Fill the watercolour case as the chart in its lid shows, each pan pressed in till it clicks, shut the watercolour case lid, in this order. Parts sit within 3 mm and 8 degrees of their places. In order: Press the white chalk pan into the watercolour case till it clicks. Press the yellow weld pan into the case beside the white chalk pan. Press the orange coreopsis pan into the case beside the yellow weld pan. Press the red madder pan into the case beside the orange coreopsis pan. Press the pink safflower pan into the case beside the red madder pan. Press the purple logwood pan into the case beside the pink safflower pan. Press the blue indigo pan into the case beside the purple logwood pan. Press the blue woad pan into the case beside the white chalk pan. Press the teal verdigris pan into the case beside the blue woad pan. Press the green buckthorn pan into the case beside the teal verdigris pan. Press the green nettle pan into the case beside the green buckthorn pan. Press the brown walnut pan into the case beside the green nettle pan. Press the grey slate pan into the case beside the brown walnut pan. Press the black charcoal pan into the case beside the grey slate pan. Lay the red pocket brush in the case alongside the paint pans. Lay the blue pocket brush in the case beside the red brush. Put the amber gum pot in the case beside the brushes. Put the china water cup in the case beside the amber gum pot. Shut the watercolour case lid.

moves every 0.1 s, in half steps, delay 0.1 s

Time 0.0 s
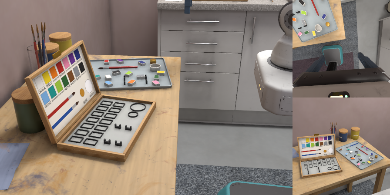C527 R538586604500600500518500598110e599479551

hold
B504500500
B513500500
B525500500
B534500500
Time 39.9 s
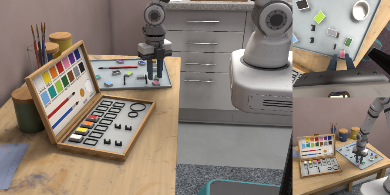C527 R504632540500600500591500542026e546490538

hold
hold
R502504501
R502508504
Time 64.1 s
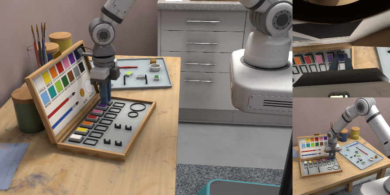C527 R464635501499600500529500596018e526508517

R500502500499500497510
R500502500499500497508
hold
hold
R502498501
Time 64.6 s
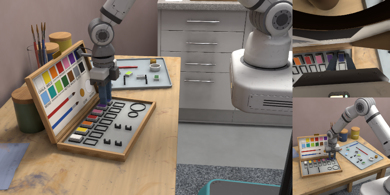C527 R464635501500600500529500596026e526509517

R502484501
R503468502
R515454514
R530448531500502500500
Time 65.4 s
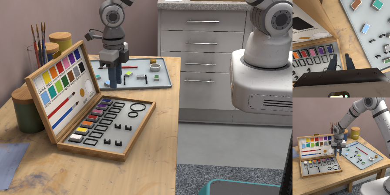C527 R473624512500600500542500591026e536498524

R469502591501558498500
R447504585501550498500
R442514575502528501500
R450524561502510501500
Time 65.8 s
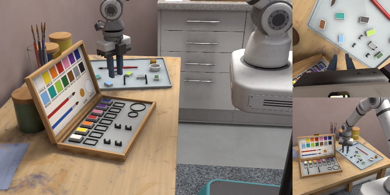C527 R469624532500600499575500566026e533499534

R470530538
R486530515
R498520503
hold
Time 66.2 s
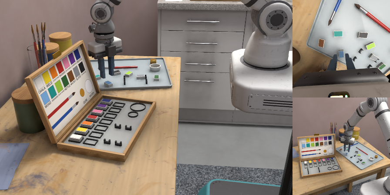C527 R461630541500600500578500563026e527505538

hold
hold
R502502497
R503506495500498500500
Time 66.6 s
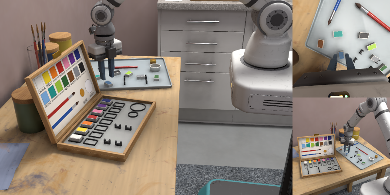C527 R461631541500600500578500563026e526506538

R505512496
R504518498
R503522499
R501522498
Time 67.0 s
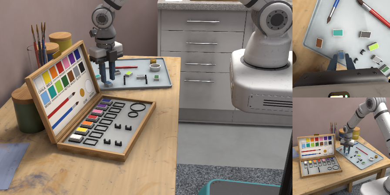C527 R462634540500600500577500564026e525507538

R500514500
hold
hold
hold
R500498500500500500474
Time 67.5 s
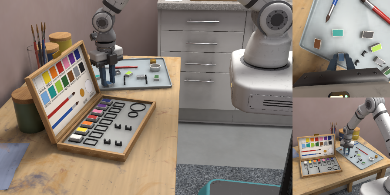C527 R462637540500600500577500564026e524509538

hold
hold
hold
hold
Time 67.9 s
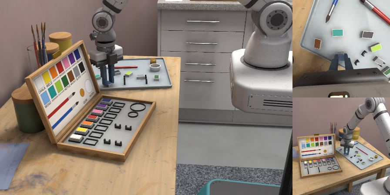C527 R462637540500600500577500564018e524508538

hold
R501490498
R501474498
R512456489
R532444471
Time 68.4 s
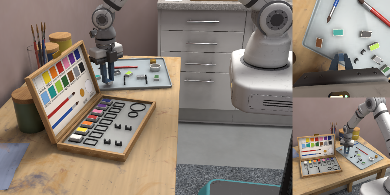C527 R462633539500600500577500564018e525507538

R554448447
R578468424
R576488404
R559496386
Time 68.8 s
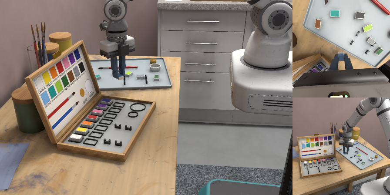C527 R475624527500600500577500564018e535497532

R529500377498492499500
R502500372498482499500
R477500370498474499500
R460500371500466500500
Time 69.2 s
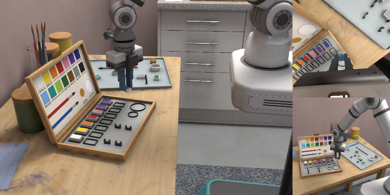C527 R480624500500600500571500570018e539495520

R452502376500462500500
R449502378497462501500
R447502377497464501500
R448502376500464500500
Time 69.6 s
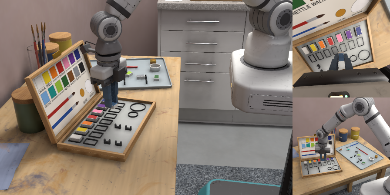C527 R470624474500600500550500587018e534504506

R453506383500466500500
R457512398499474502500
R468520426497486501500
R481530458497494501500
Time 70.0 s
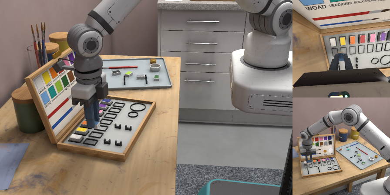C527 R461626450500600501530499595018e529517493

R492528483
hold
R500502500
hold
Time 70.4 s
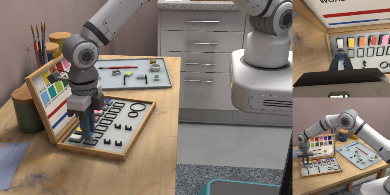C527 R459630446500600500529500596018e526523489

hold
R502510501
R504518500
R503520499
R502516501
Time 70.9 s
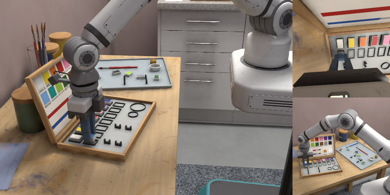C527 R460632446500600500529500596018e526524489

R502518501500502500500
R500522500
R500534500
R500542500
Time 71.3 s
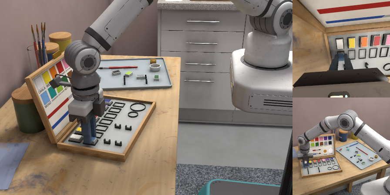C527 R460634446500600499530501595018e525525489

R500542500
R499538502
R499522502
R499506502
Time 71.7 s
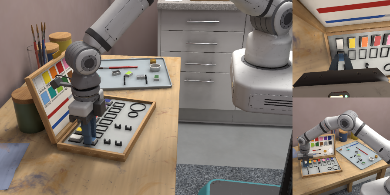C527 R460635446499600499530501595018e525526488

R499502502
hold
hold
R499502502501500498510
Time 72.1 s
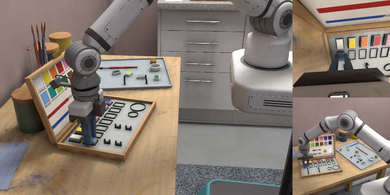C527 R460635446500600499530501595018e525525489

R499502502501500498508
hold
hold
R503490499
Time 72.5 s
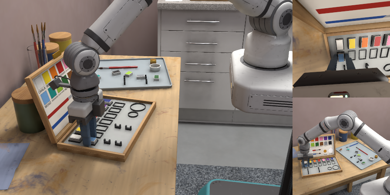C527 R460635447500600500530500595026e525526489

R500474500
R506458518500498500500
R514450546500494500500
R524456579500488500500
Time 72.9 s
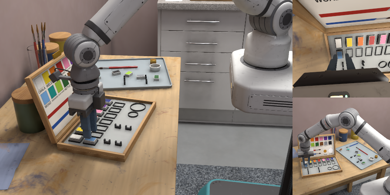C527 R460629449500600500529500596026e526522490

R533474606500478500500
R537490622500472500500
R537496627500468500500
R537498627501466498500
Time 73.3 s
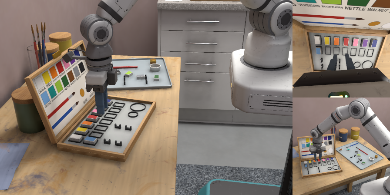C527 R467624472500600499512501599026e532508502

R538500625503466499500
R534500627502466501500
R526500629500466500500
R510500628501466498500
